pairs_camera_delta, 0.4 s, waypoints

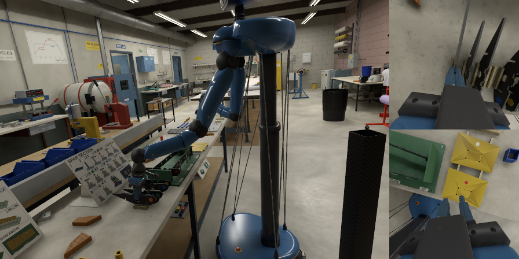R 28 -42 1881, -25 95 19, -17 -23 96, 26. L -287 337 1157, -11 95 30, 27 -26 93, 4. Base. Camera 1434, -9 -96 -25

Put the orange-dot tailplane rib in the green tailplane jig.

R: position x=+0 y=+0 z=+0 | L: position x=+2 y=-68 z=+7 grip=-4 | base forward=+0 left=+0 turn_left=+0.0
